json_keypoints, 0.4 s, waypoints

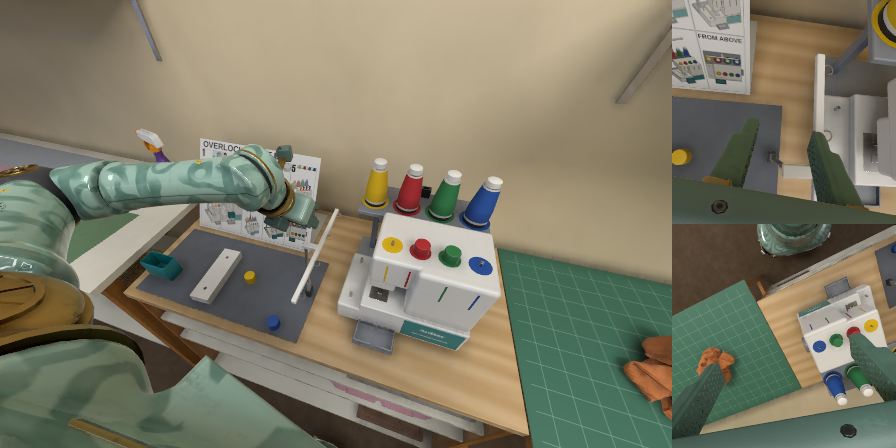R 323 -129 644, 0 0 -100, 0 100 0, 110. L 437 300 268, 54 4 -84, 8 -100 0, 44. Base. Head 30 45. Camera 127 41 647, 62 35 -70, 50 -87 0
{"right": {"points": [322.6, -129.0, 763.8, 323.1, -194.0, 643.8, 322.9, -64.0, 643.8]}, "left": {"points": [372.5, 295.0, 368.8, 439.4, 267.8, 267.7, 434.4, 331.6, 267.5]}, "base": [0.0, 0.0, 0.000], "head": [0.519, 0.779]}

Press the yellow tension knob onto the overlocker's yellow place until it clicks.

{"right": {"points": [322.7, -128.9, 763.8, 323.3, -194.0, 643.8, 323.1, -64.0, 643.8]}, "left": {"points": [332.7, 389.0, 282.1, 401.6, 386.5, 178.8, 374.8, 444.6, 179.3]}}
